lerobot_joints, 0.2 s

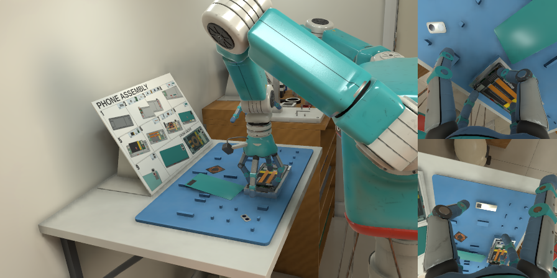R joints 102 69 -83 111 108 -85 -82, 432 -234 126, 0 0 -100, -82 57 0, 83, tips 0 -48 123, 97 0 108, 0 49 123, -95 0 110. L joints 133 33 -118 119 -59 44 85, 336 58 50, 0 -1 -100, 100 -2 0, 51, tips 0 32 123, 76 0 122, 0 -32 123, -76 0 122. Torso joints 340. Base. Camera 83 892 480, 40 -85 -33, -91 -39 -9
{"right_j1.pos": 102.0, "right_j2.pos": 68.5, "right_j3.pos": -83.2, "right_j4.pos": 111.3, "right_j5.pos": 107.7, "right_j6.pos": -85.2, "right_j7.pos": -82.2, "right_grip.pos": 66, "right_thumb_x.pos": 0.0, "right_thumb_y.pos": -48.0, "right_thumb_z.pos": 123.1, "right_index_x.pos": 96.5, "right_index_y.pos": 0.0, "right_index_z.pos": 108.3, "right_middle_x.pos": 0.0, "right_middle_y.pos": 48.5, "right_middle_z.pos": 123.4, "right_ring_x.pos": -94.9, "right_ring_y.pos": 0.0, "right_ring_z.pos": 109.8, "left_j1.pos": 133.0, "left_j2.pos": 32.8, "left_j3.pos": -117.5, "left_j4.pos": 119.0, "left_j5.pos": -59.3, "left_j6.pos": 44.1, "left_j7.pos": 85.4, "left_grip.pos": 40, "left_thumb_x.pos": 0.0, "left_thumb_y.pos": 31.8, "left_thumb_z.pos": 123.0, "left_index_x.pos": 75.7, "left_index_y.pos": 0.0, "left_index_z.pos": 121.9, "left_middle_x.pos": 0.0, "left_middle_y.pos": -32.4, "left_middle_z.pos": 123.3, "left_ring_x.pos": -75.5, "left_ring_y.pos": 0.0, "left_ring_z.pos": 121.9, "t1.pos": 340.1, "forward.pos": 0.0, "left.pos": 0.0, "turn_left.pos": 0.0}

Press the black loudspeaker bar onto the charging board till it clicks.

{"right_j1.pos": 102.0, "right_j2.pos": 68.5, "right_j3.pos": -83.2, "right_j4.pos": 111.3, "right_j5.pos": 107.7, "right_j6.pos": -85.2, "right_j7.pos": -82.2, "right_grip.pos": 66, "right_thumb_x.pos": 0.0, "right_thumb_y.pos": -48.5, "right_thumb_z.pos": 122.8, "right_index_x.pos": 96.2, "right_index_y.pos": 0.0, "right_index_z.pos": 108.8, "right_middle_x.pos": 0.0, "right_middle_y.pos": 48.7, "right_middle_z.pos": 123.7, "right_ring_x.pos": -97.2, "right_ring_y.pos": 0.0, "right_ring_z.pos": 107.5, "left_j1.pos": 132.8, "left_j2.pos": 32.5, "left_j3.pos": -117.7, "left_j4.pos": 118.8, "left_j5.pos": -59.6, "left_j6.pos": 43.8, "left_j7.pos": 85.5, "left_grip.pos": 28, "left_thumb_x.pos": 0.0, "left_thumb_y.pos": 26.8, "left_thumb_z.pos": 121.5, "left_index_x.pos": 76.5, "left_index_y.pos": 0.0, "left_index_z.pos": 121.5, "left_middle_x.pos": 0.0, "left_middle_y.pos": -24.4, "left_middle_z.pos": 120.8, "left_ring_x.pos": -77.0, "left_ring_y.pos": 0.0, "left_ring_z.pos": 121.4, "t1.pos": 340.1, "forward.pos": 0.0, "left.pos": 0.0, "turn_left.pos": 0.0}
